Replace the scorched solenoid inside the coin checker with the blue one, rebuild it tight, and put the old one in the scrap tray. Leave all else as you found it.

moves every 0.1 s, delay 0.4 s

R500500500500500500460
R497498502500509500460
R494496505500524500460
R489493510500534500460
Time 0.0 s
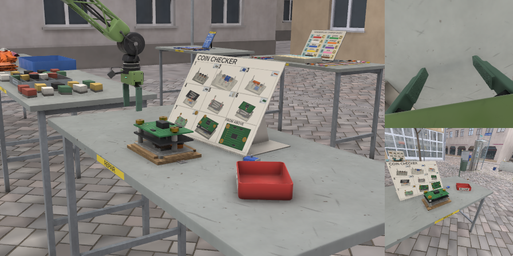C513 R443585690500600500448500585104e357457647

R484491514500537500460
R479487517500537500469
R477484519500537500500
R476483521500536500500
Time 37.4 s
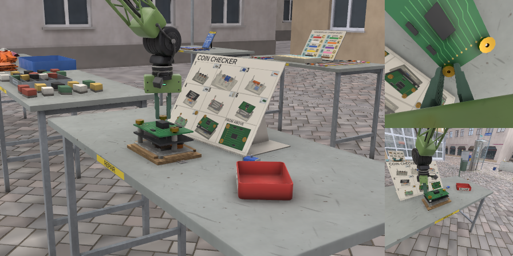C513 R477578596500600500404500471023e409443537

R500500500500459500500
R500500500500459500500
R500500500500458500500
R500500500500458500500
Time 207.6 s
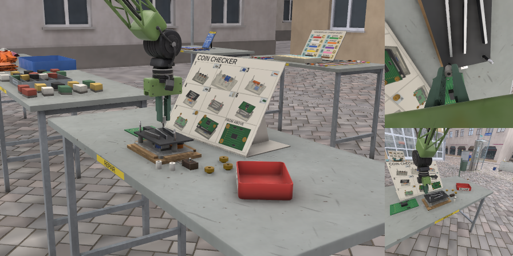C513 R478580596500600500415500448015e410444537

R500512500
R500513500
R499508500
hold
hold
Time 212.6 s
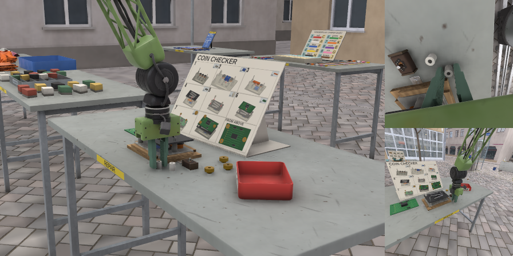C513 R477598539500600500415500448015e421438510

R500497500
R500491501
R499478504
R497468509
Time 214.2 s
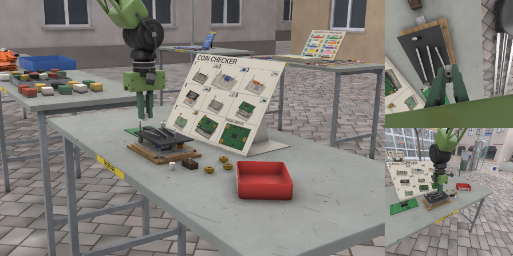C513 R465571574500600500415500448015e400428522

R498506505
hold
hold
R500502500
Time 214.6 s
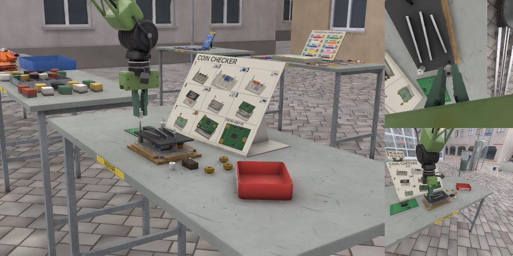C513 R461574586500600500415500448015e398431530

R499505501
R499508501
R500510500
R500510500
R501508500
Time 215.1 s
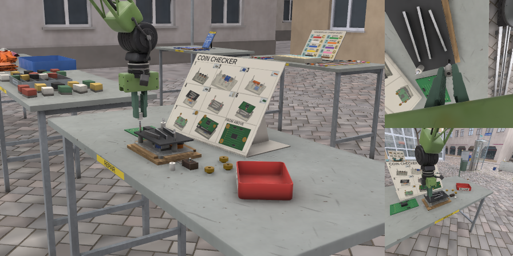C513 R460575586500600500415500448015e399432530

R500503500
hold
hold
R499500500
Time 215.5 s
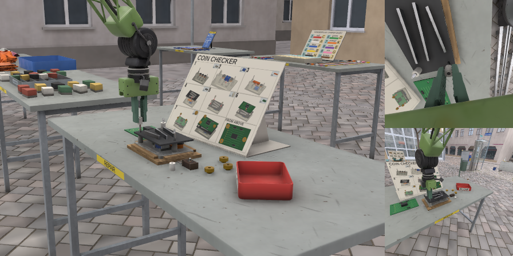C513 R460579586500600500415500448015e400434532

R500500499
hold
R501500500
R501501501
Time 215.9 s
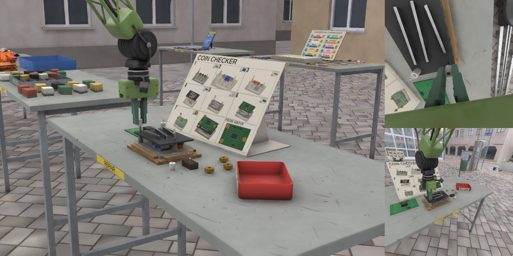C513 R460580586500600500415500448015e400434532

hold
R499502500
hold
hold
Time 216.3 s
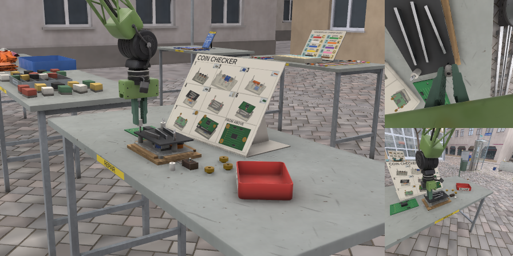C513 R460580586500600500415500448015e401434532

hold
R500506500
R500512500
R500512500
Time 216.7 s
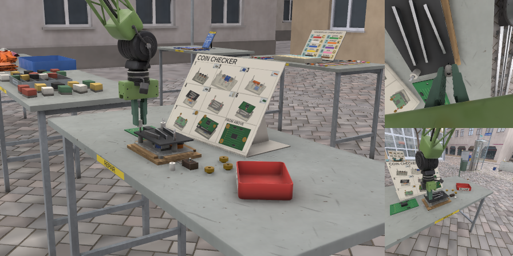C513 R460581586500600500415500448015e401434532

R500508500
R500504500
hold
hold
R500501500500500500512
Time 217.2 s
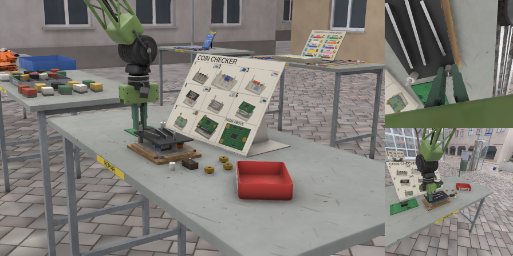C513 R460584586500600500415500448015e402436534

hold
hold
hold
R500496500
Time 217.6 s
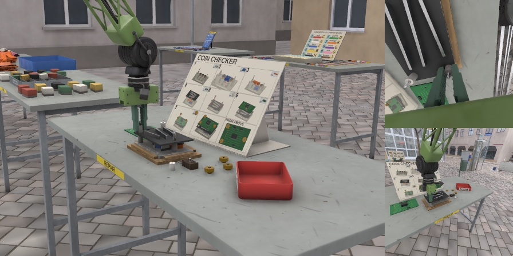C513 R460585586500600500415500448015e402436534

R500491500
R500482500
R500475500
R504474493
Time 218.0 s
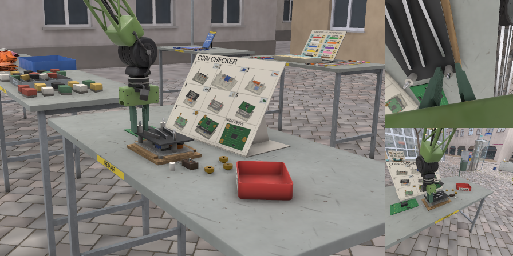C513 R460585586500600500415500448027e402436534

R511479481
R517489469500500501503
R521498461
R523505457
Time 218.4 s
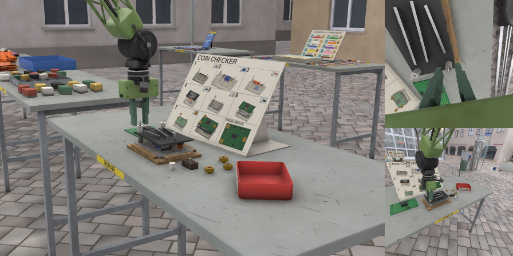C513 R460577586500600500415501447027e399431530

R524509456
R523513456
R523515456
R523516458
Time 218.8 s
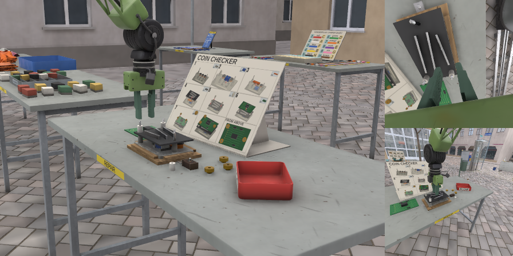C513 R468573572500600500415500448030e403429520

R522519459
R520522462
R517523467
R513521476
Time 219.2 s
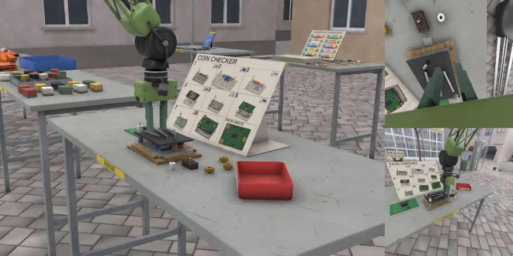C513 R477579553500600501415500447030e412431511

R508518486
R503512494
R500505499
hold
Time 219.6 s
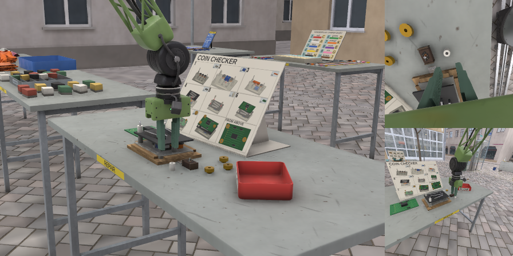C513 R485588538499600501415500447030e421435505

R500500500
hold
R500503500
R500510501
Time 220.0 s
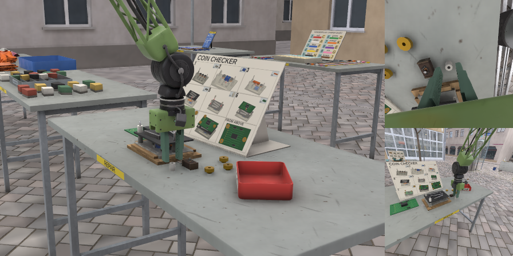C513 R486592536500600500415500447030e423437505

R500514501
R500512501
R500508500
R500506500
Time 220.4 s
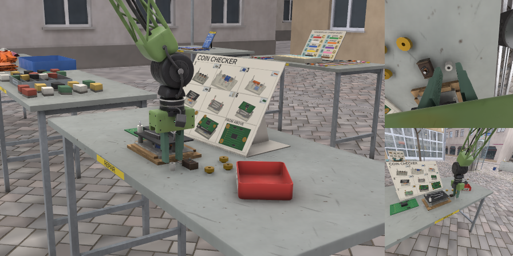C513 R486594536500600500415500447030e424438506

R500504500
hold
hold
hold
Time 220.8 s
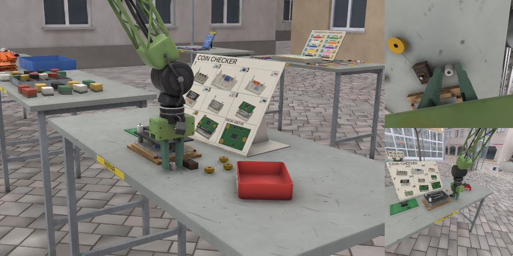C513 R486598536500600500415500447030e426440507

R500500500500500499478
hold
hold
hold
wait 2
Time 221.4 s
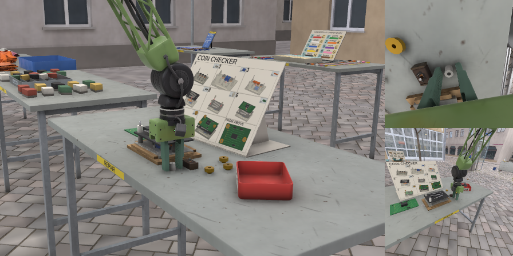C513 R486598536500600500415500447021e426441507

R500498500
R500494500
R500486503
R500476509
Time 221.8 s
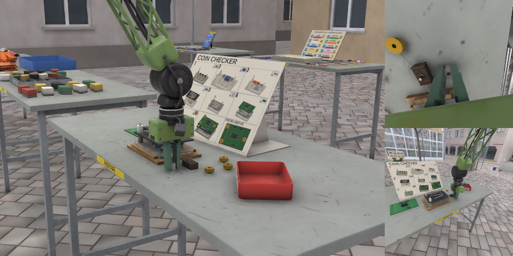C513 R486598536500600500415501447015e426441507

R500469517
R501467524
R501468530
R500470534
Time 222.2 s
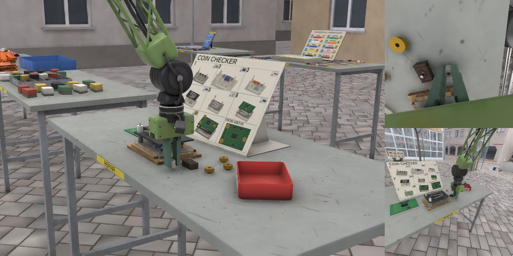C513 R486594537501600500415501447015e423437506

R500475535
R501481533
R501491526
R500501517
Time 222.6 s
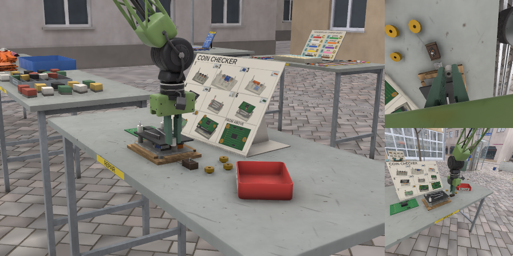C513 R487580548501600500415501447015e415433510

R500505509
hold
R500501500
hold
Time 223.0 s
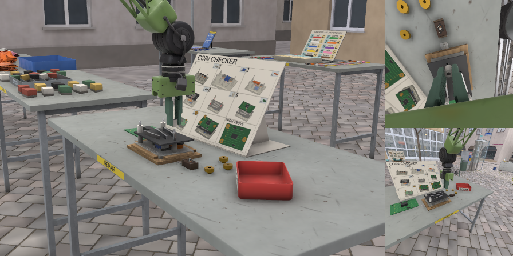C513 R487574560500600500415500447015e413434515

hold
hold
R500502500
R500504500
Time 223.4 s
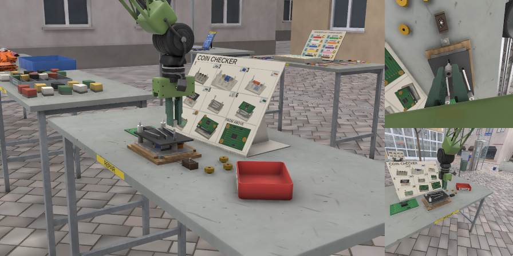C513 R487575561501600500415501447015e414435516

R500508500
R500510500
R500509500
R500506500
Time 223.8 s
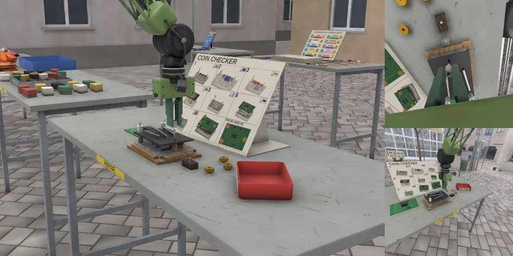C513 R487576561500600500415501447015e414435516

R500503500
R500502501
hold
R500500499
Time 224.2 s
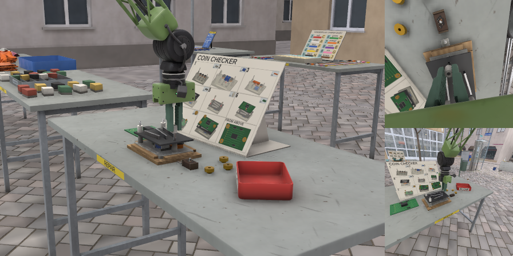C513 R487579561500600500415500447015e416437517

hold
hold
R501500500
R501501501
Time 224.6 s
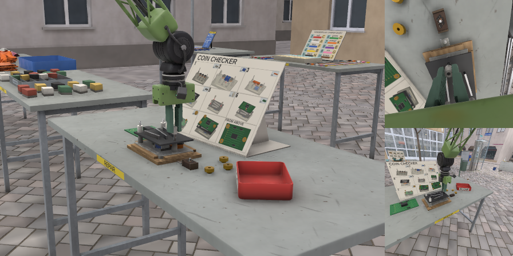C513 R487580561500600500415500447015e416437517

hold
R500502500
hold
hold
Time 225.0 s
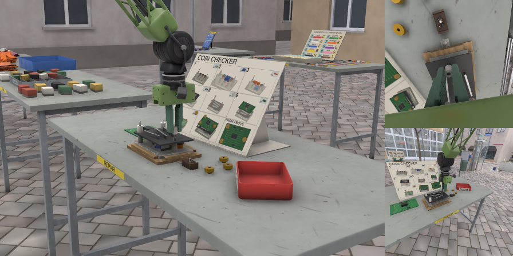C513 R487580561500600500415501447015e416437517

hold
R499506500
R499512500
R500512500
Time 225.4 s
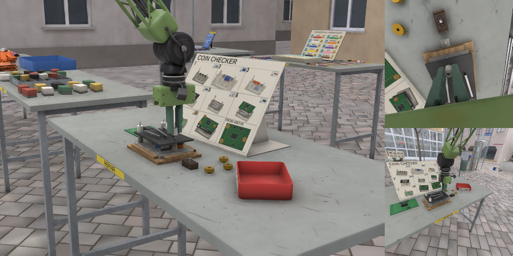C513 R487581561500600500415501447015e416437517

R500508500
R500504500
hold
hold
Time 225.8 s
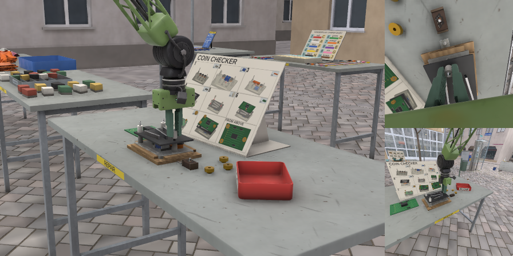C513 R487584561500600500415500447015e418439518

R500501500500500501512
hold
hold
hold
R500498500
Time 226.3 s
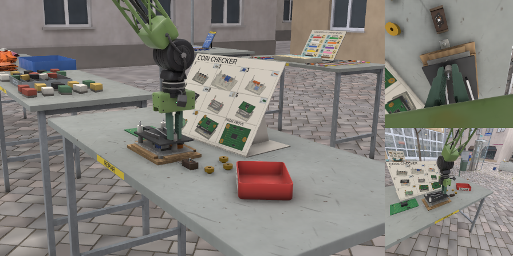C513 R487585561500600500415500447015e418439518

R500495500
R500490500
R500487500
R500483500
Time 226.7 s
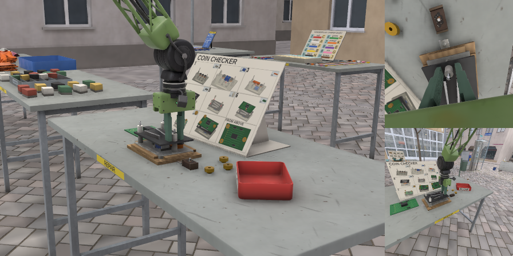C513 R487585561500600500415500447027e418440518

R500479500
R497477508
R492480522
R487488537500500500509
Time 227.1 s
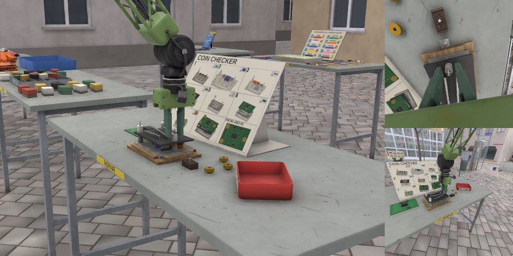C513 R487581561500600500415500447027e416437517

R484495546
R482502550
R481506552
R481508552
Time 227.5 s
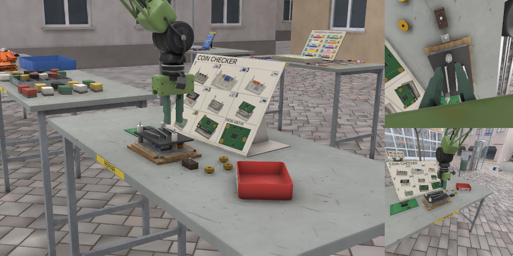C513 R485572567500600500415500447027e411434520

R482509551
R482512550500501500500
R482514550
R482515550
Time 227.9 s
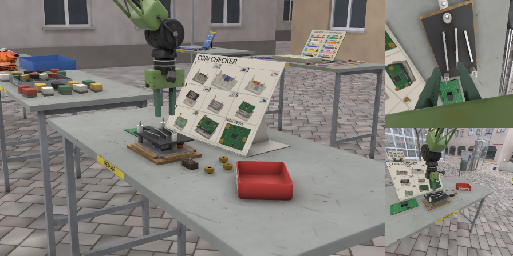C513 R478573589500600500415500448036e407439533

R483517549
R483520546
R485522541
R489522530
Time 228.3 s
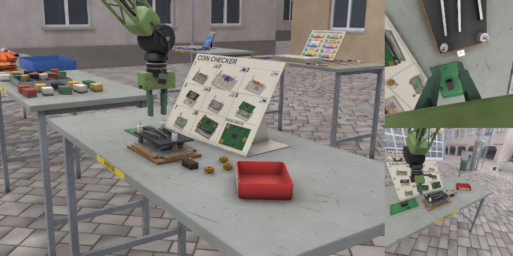C513 R470578610500600500414500448036e405447547

R494519518
R497513508
hold
hold
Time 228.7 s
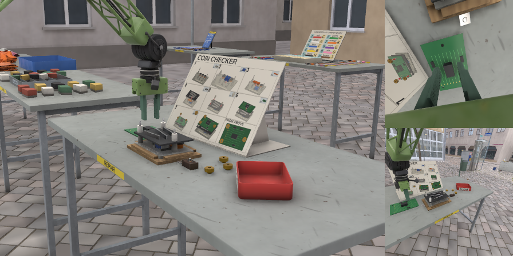C513 R464587629500600500414500448036e403457559

hold
hold
R500509500
R501516500
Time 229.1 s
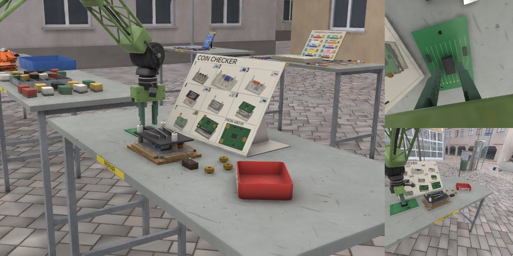C513 R463591632500600500414500448036e404459561

R501516500
R500509500
R499504500
hold
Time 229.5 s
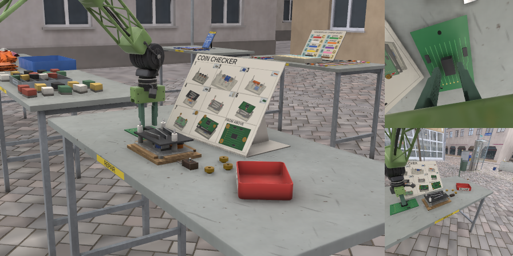C513 R463595632500600500414500448036e404461562

hold
hold
R500500500500500500476
hold
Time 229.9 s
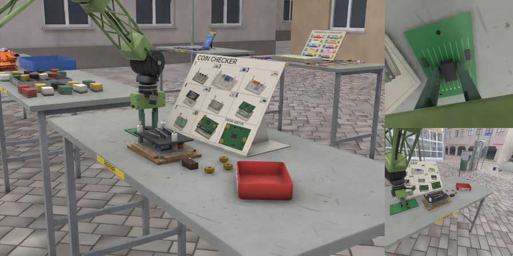C513 R463597632500600500414500448036e405462563

hold
hold
hold
hold
R501499500
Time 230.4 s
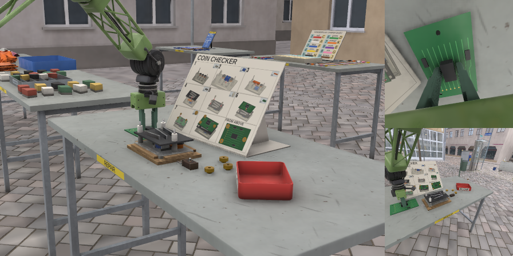C513 R463597632500600500414500448024e405462563

R500496500
R500491500
R501478497
R503466492
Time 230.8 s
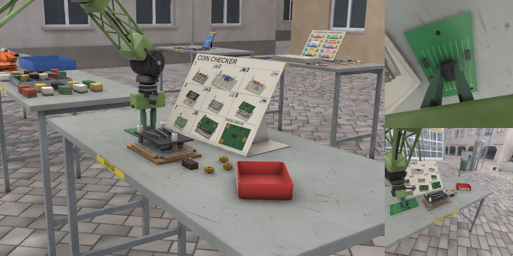C513 R463597632500600500414500448023e405462563

R505459482
R507461474
R510466466
R512471461
